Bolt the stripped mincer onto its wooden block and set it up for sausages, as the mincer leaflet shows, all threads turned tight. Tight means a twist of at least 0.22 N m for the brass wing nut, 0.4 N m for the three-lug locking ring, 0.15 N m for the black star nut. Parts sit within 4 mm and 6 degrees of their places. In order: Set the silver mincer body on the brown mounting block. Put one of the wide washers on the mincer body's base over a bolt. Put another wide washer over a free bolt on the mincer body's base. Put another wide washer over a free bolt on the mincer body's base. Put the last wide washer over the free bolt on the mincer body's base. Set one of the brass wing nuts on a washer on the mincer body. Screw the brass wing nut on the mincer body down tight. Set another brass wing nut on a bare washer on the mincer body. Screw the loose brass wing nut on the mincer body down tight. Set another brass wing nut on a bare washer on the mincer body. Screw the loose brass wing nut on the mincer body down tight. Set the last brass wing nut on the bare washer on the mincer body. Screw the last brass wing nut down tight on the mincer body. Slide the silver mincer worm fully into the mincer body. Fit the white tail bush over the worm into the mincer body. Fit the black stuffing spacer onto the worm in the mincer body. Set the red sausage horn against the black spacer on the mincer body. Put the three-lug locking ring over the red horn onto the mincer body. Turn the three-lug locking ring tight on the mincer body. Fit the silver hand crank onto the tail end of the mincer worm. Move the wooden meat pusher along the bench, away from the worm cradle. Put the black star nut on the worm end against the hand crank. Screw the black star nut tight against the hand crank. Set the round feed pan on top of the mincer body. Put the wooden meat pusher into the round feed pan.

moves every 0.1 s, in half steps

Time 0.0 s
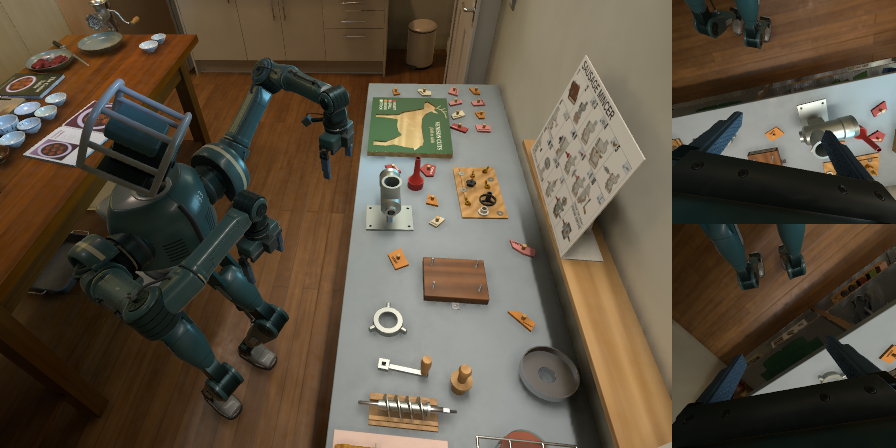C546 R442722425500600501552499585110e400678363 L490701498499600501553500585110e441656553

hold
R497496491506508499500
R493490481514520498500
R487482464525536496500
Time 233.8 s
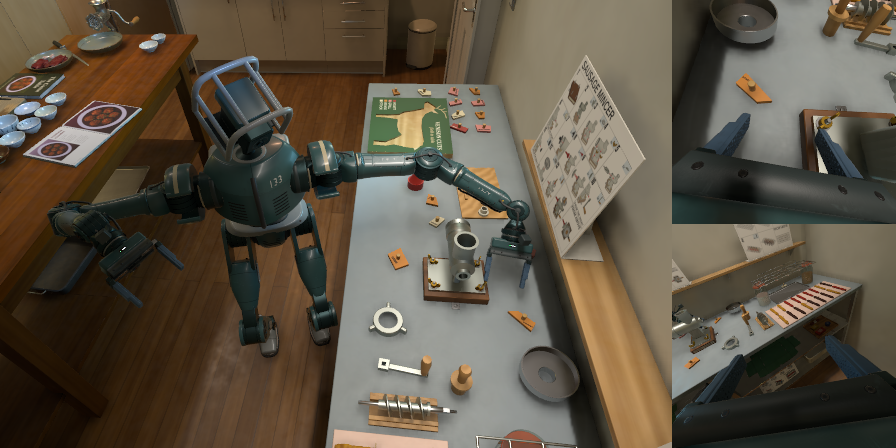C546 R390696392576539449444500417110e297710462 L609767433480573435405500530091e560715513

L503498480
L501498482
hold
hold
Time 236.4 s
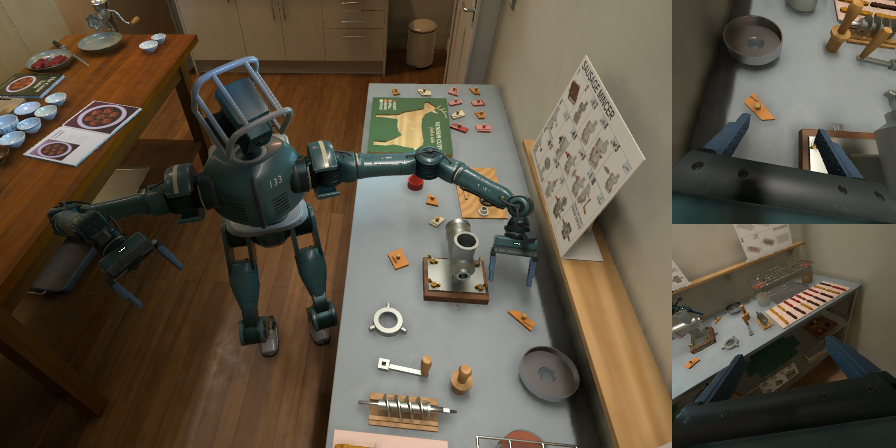C546 R390696392576539449444500417110e297710462 L608755425489576436403506524091e560713512

L478446402509478477500
L478446402507476477500e497470455
L472446405505476481500e496464447
L459446409502476488500
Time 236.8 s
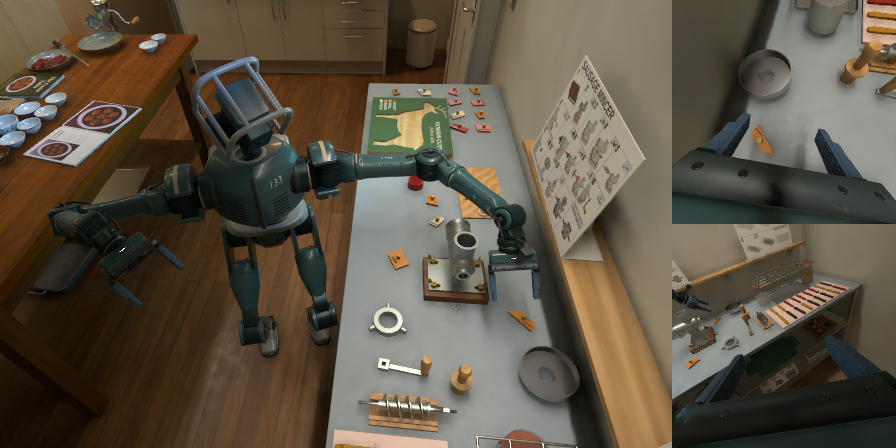C546 R390696392576539449444500417110e297710462 L603744404511579440402520508091e560707504

L435456422493478505500
L413464434483480520500
L398474454476484529500
L386480463473486532500
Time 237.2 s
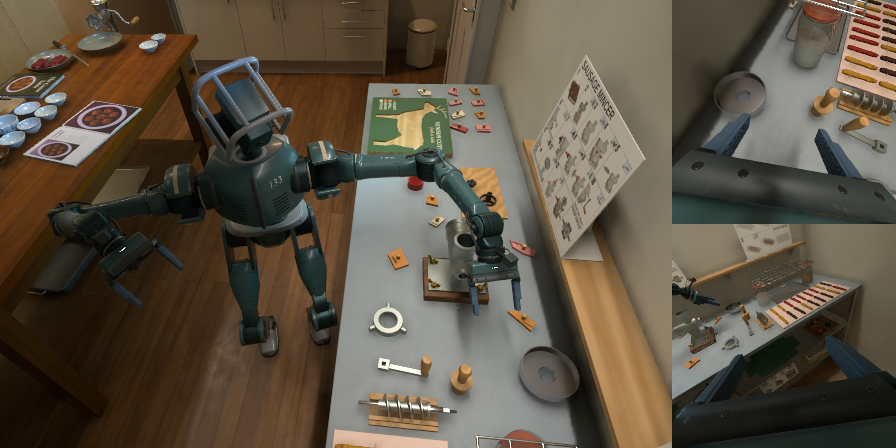C546 R390696392576539449444500417110e297710462 L584737392509573432400506493091e559705500

L385492471478486525500
L385504473485486516500e501500510
L388514475493486507500e498490490
L388516475498488500500e494484471
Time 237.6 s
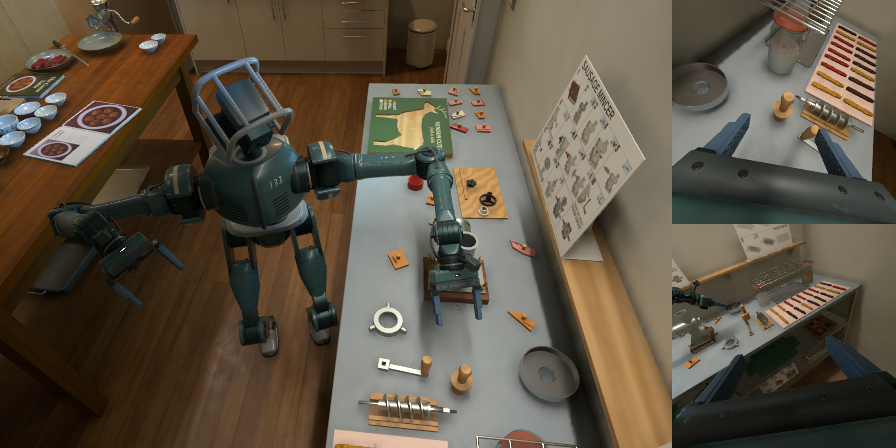C546 R390696392576539449444500417110e297711462 L559738386509567426402495483091e559705502

L392520476503488496500e492480460
L390522478503486496500
L390520478503486496500
L394520478503486494500
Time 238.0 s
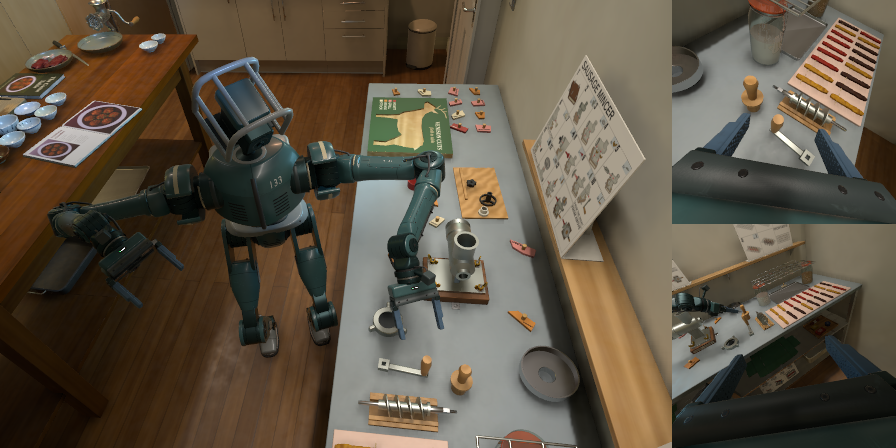C546 R390696392576539449444500417110e297711462 L536742381518568429403499474091e557701491

L402518477503488496500
L412516481501490496500e466478428
L435512486500492498500
L455508491500494498500
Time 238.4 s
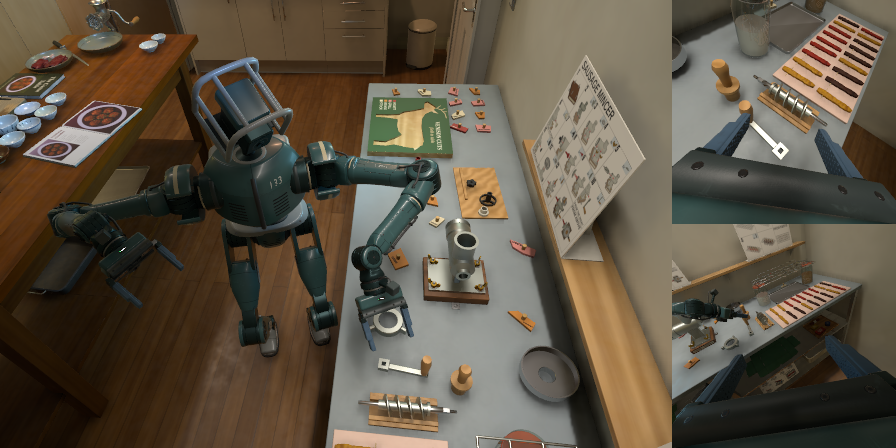C546 R390696392576539449444500417110e297711462 L519745378525568431406502467091e550697477

L478506497
L492502499
hold
hold
B501500501
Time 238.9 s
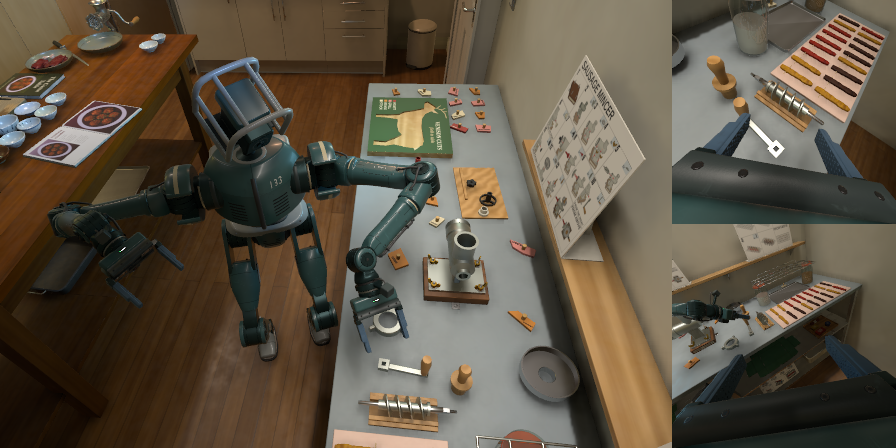C546 R390696392576539449444500417110e297711462 L518746377526568431406502467091e549697474

B505497508
B512493521
B521488537
B530484552
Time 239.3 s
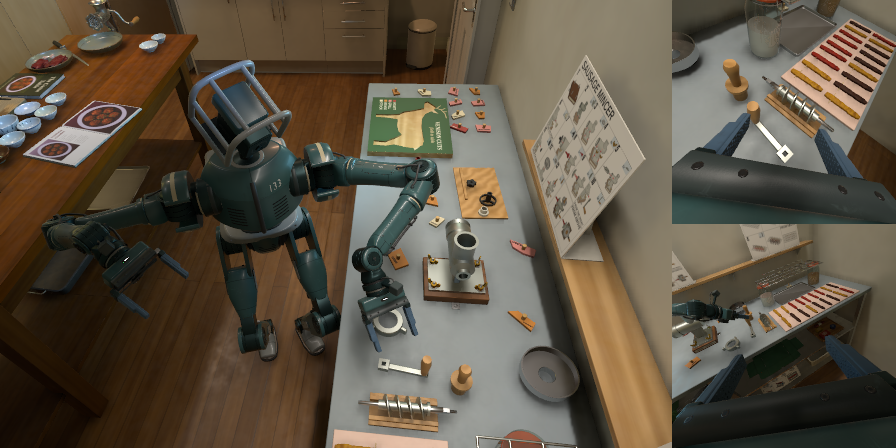C546 R397696383580539455451500413110e299711450 L526745378531567433409502460091e549697476

B537481562
B542479569
B544478573
B543478573
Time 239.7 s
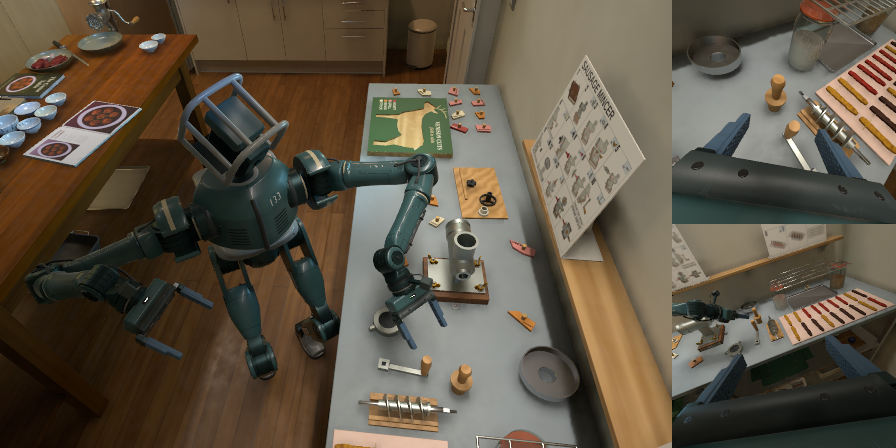C546 R420696360588539472470500405110e309711407 L546746382544568441419502442091e549697483

B540479568
B536481562
B530485550
B521489536
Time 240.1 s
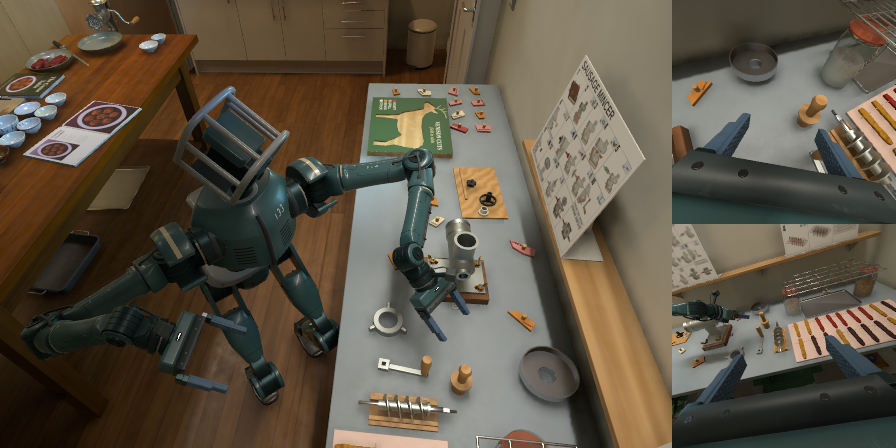C546 R442696346591539488486500401110e326711371 L563746389553568449430502429091e548697489

B513493522
hold
hold
hold
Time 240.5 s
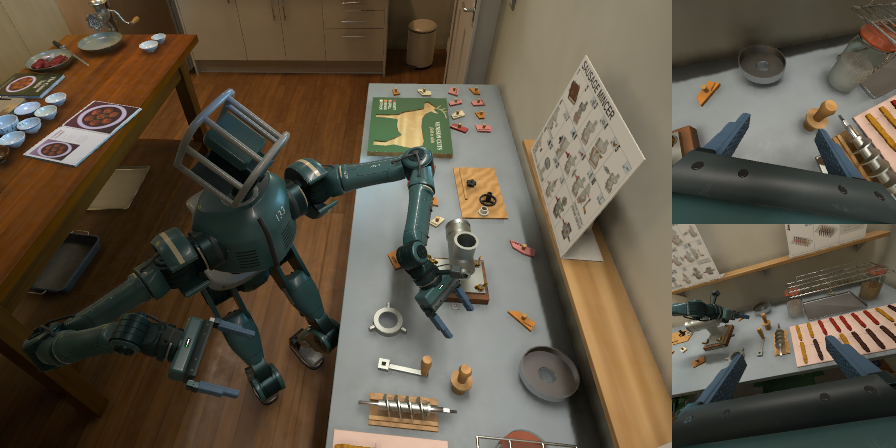C546 R445696345591539490489500401110e330711364 L565745390555568451432502427091e548697491

hold
hold
hold
hold
L480500497500494500488
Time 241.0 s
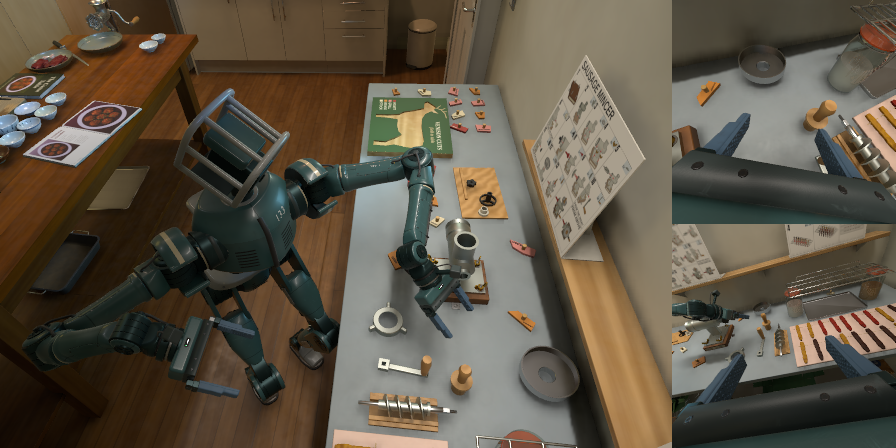C546 R445696345591539490489500401110e330711364 L565746390555568451432502427090e548697491

L458500494498486498500
L432502482499476496500
L416506467497468495500
L413512449496466497500e465486369
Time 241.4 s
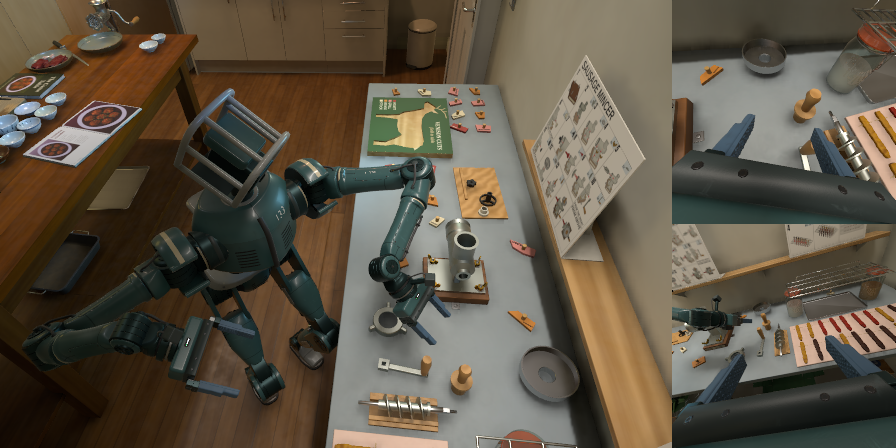C546 R445696344591539490489500401110e330711364 L549746385565565461447502415079e546695477

L423518434498466498500
L435522422498468498500
L440528414498472500500
L444528413498474500500
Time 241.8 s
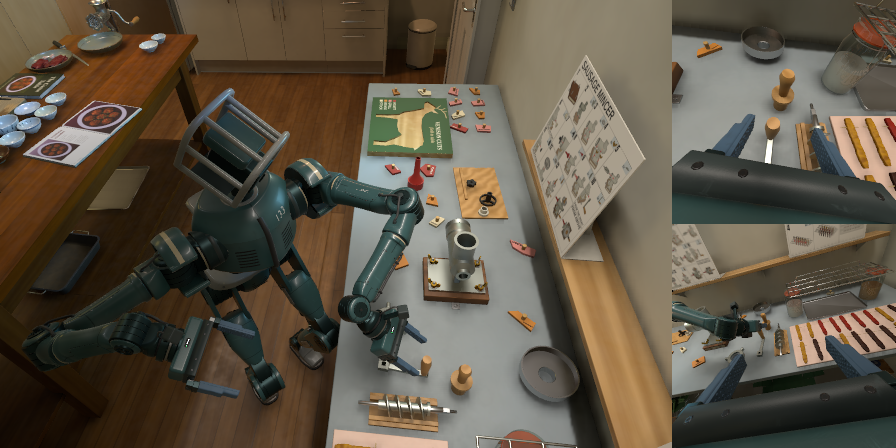C546 R445696344591539490489500401110e330711364 L536751368573564476468501405079e534697448

L446528413498474498500
L451524422498476498500
L457522433498480500500
L467516449498486500500
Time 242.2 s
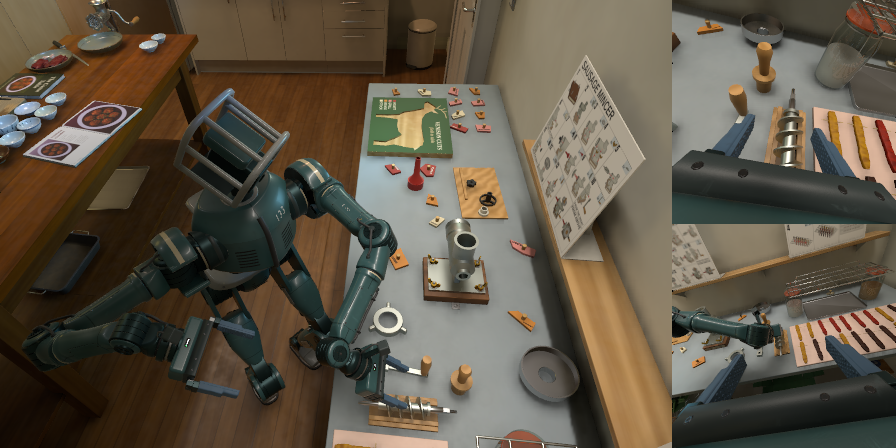C546 R445696344591539490489500401110e330711364 L526757353576564488484501401079e515705428

L477510464498490498500
L490504482
L497502493498500500500
L502500498
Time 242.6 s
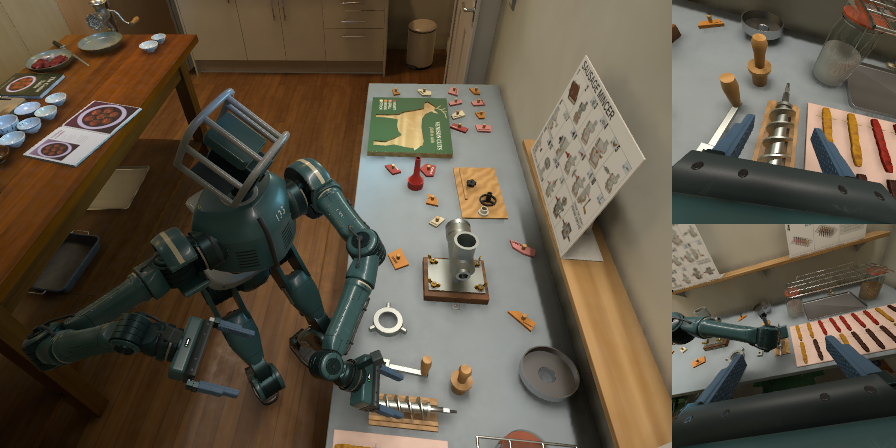C546 R445696345591539490489500401110e330711364 L523757349577563490488500401079e507708424

hold
hold
hold
L502520500
L504542499
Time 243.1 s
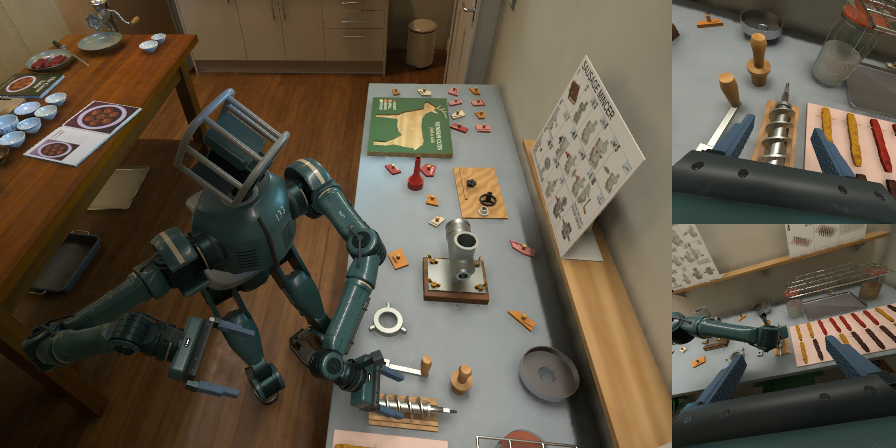C546 R445696345591539490489500401110e330711364 L524759349577563490487500401079e507709424

L504558499498500500500
L504558499
L504554501498502500500
L504544499
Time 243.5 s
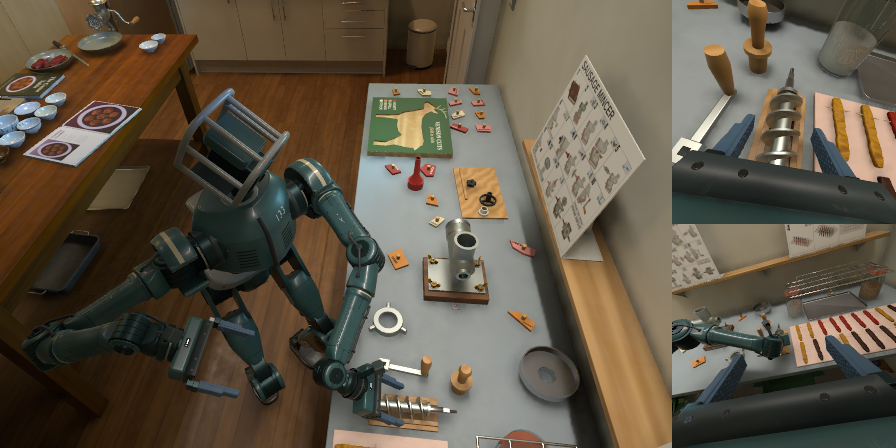C546 R445696344591539490489500401110e330711364 L525771349577563489487499401079e507715423

L502526500
hold
L500500500
hold
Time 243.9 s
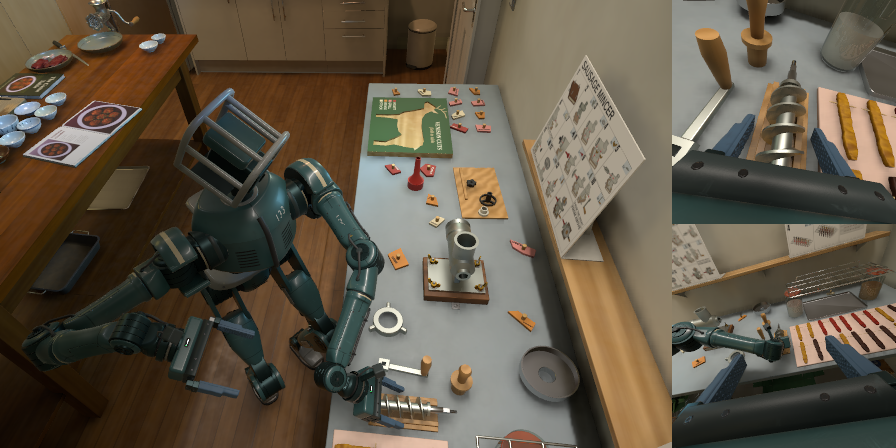C546 R445696344591539490489500401110e330711364 L525774349577563488486498401079e507717423

L500500500500500500460
L500500500500500500460
L500500500500500500460
L500500500500500500460
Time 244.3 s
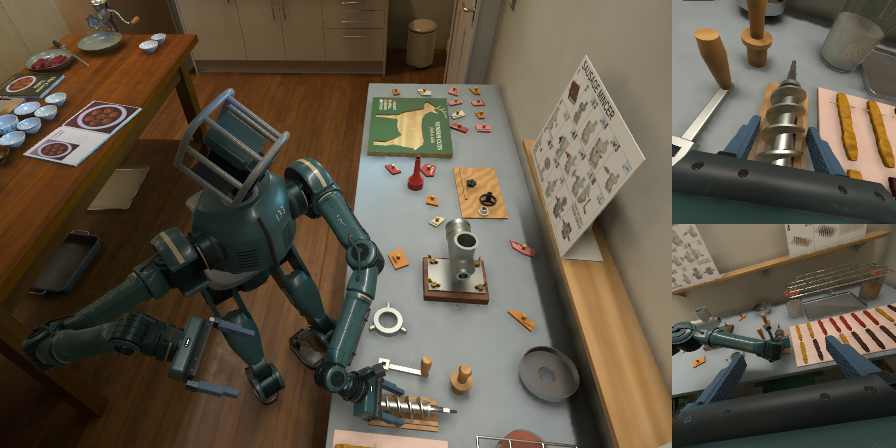C546 R445696344591539490489500401110e330711364 L525774349577563488487498401059e507717423

L500500500500500500460
L500500500500500500460
L500500500500500500490
L500500500500500502490
L500500500500500502490
hold
L500500500500500500500
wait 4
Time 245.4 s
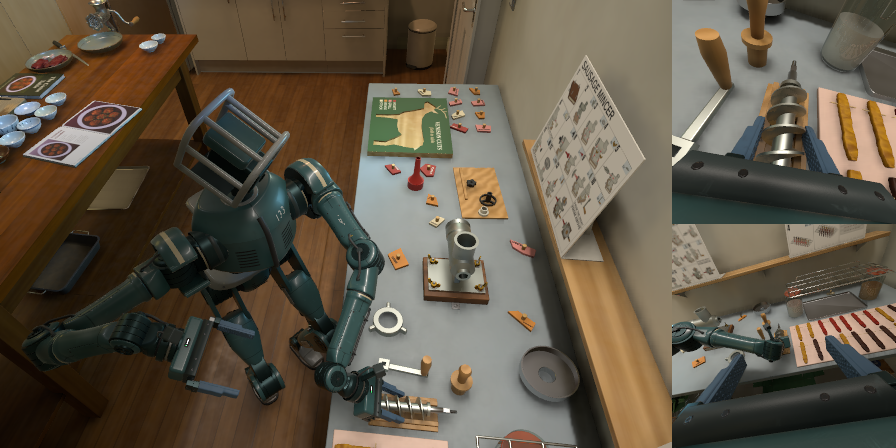C546 R445696344591539490489500401110e330711364 L525774349577563488487498401053e507717423

L500478500500502500500
L501452504500504502500
L506414511494512501500
L509392524491522503500
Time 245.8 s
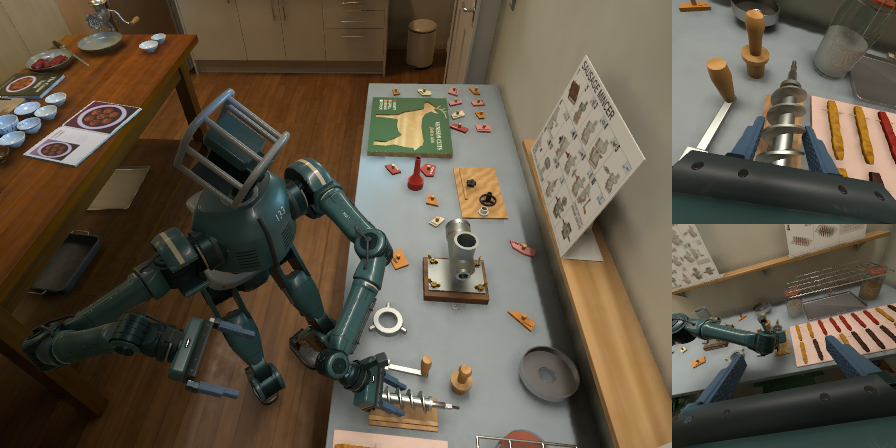C546 R445696344591539490489500401110e330711364 L526763351575564482480496402053e512711426

L514390539487532506500e591412580
L519394551485542508500
L519400560482548510500
L519398561480550509500
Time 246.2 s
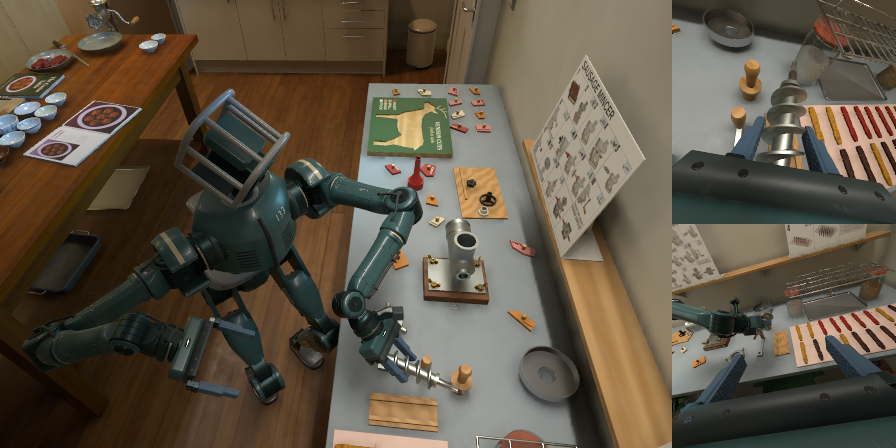C546 R445696344591539490489500401110e330711364 L529742362559566453451483414053e532695447

L517400563480550509500
L517404565482550510500
L521416578487546504500e542496654
L523432590490542499500e526506653
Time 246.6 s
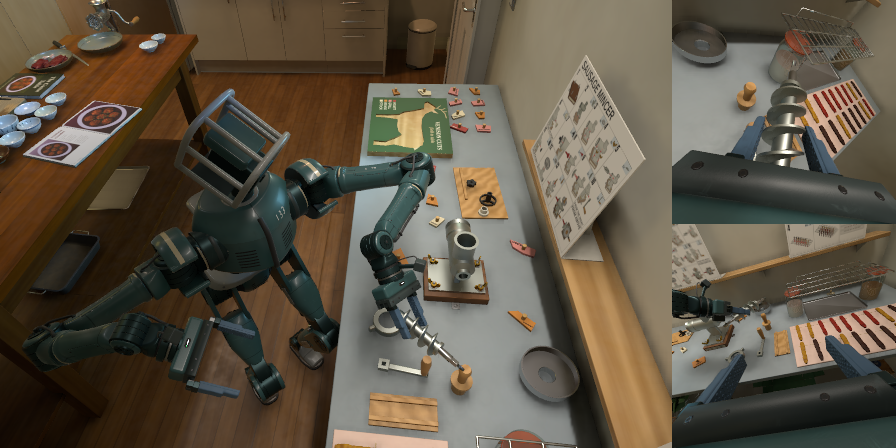C546 R445696344591539490489500401110e330711364 L533725377535563430426472438053e546692479

L525456603497536493500e514520650
L528476609502528488500e502530638
L530492612504524484500e489534632
L530496614505522482500
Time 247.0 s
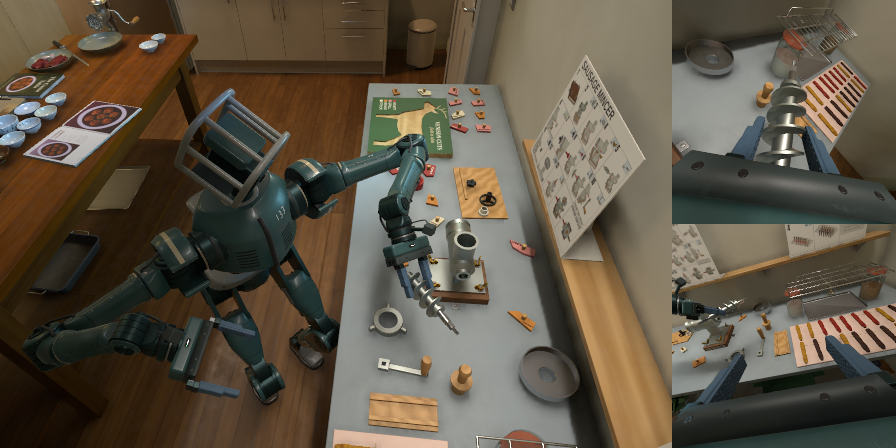C546 R445696344591539490489500401110e330711364 L539721400524562426413480455053e546698509

L529500618507520483500
L529498616507520483500
L530498614507522483500
L531498616505522482500
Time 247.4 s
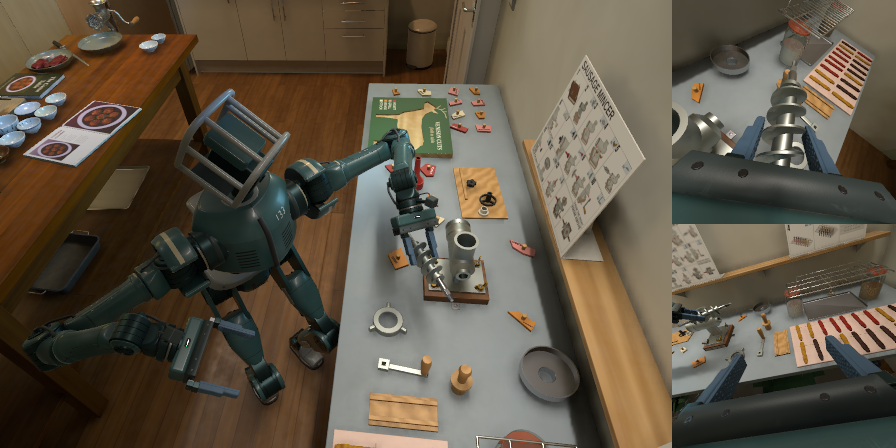C546 R445696344591539490489500401110e330711364 L545722425520564426405493468053e538710534

L529500616505522482500
L529500618507520483500
L531500616507520483500e432562561
L531500616507522483500
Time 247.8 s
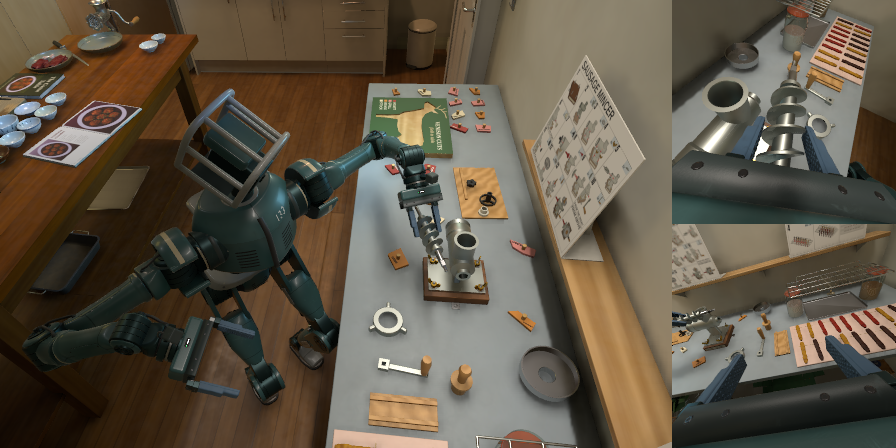C546 R445696344591539490489500401110e330711364 L552723449517566426402506483053e523722551

L531500616504522484500
L529500616504520484500
L529498616507520483500e454538522
L531498618507520483500e464536513
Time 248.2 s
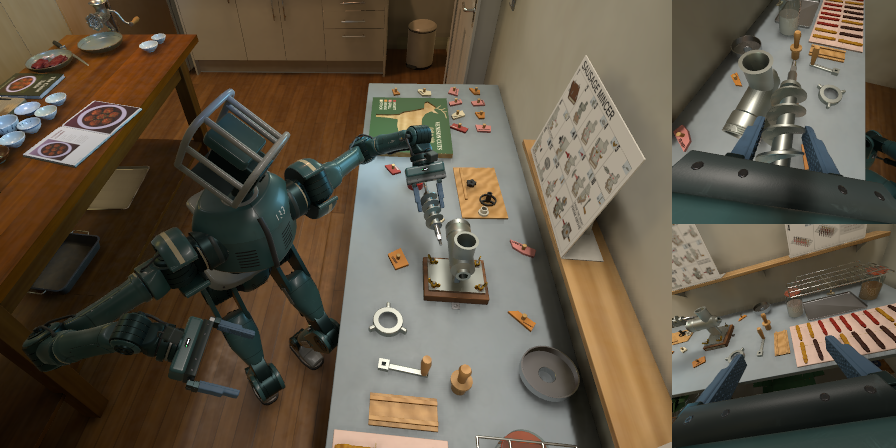C546 R445696344591539490489500401110e330711364 L558724474513568428402518499053e512732557

L531500616505522482500e470526510
L531500616505522482500e479516507
L531500618507520483500e487508504
L530500614506520485500e484488512
